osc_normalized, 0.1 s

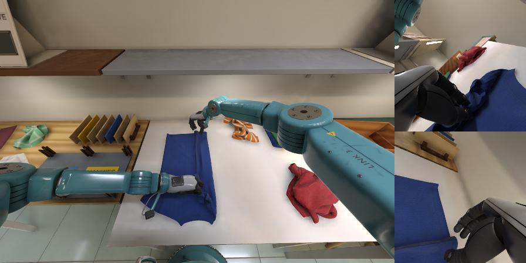R 652 -9 843, 0 0 -100, 70 71 0, 32, tips 14 23 124, 21 70 125, 4 70 125. L 351 -7 806, 8 -46 -88, -14 87 -47, 0, tips 15 -38 125, 22 -53 126, 3 -49 127. Base. Head -1 46. Camera 158 -1 1339, 70 -1 -72, -2 -100 0

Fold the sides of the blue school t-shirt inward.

[-0.023, -0.001, -0.038, -0.001, 0.001, 0.081, 0.34, 0.000, 0.000, 0.000, 0.000, 0.000, 0.000, 0.000, 0.000, 0.000, 0.000, 0.000, 0.000, 0.000, 0.000, 0.000, 1.00, 0.000, 0.000, 0.000, 0.000, 0.000, 0.000, 0.000, 0.000, 0.000, 0.000, 0.000, 0.000, 0.000, 0.000]
